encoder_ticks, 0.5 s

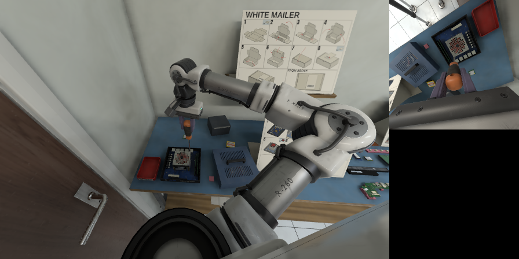R joints 78 110 -76 117 -66 94 -102, 629 -105 248, 0 -1 -100, 57 82 -1, 31. Torso joints 678. Base. Head -16 45. Camera 248 -23 622, 68 -20 -71, -28 -96 0
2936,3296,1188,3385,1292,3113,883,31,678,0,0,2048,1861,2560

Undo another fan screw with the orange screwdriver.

2937,3309,1182,3380,1301,3101,1636,21,678,0,0,2048,1862,2560
